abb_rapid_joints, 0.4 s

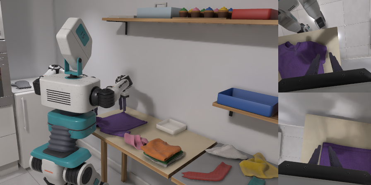R joints 96 -4 -119 38 -68 75 59, 630 -52 823, 10 -4 -99, -36 -93 0, 33. L joints 99 31 -104 111 97 -75 56, 395 79 839, -3 -8 -100, 36 93 -8, 39. Torso joints 287. Base. Camera -1027 -890 1514, 89 37 -28, 40 -92 4
T_ROB_R: MoveAbsJ [96.3,-3.6,-119.0,37.7,-67.7,74.6,59.1], vmax, fine, tool0;
T_ROB_R: g_MoveTo 32.7;
T_ROB_L: MoveAbsJ [99.4,31.0,-103.6,110.6,97.3,-75.1,56.4], vmax, fine, tool0;
T_ROB_L: g_MoveTo 39.4;
Set_torso [286.7];
Set_base [0.0,0.0,0.0];

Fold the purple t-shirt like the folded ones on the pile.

T_ROB_R: MoveAbsJ [95.1,-4.4,-119.0,35.7,-67.6,74.9,58.4], vmax, fine, tool0;
T_ROB_R: g_MoveTo 29.7;
T_ROB_L: MoveAbsJ [97.8,31.9,-104.0,110.8,96.2,-73.5,55.7], vmax, fine, tool0;
T_ROB_L: g_MoveTo 36.4;
Set_base [0.0,-0.1,0.0];
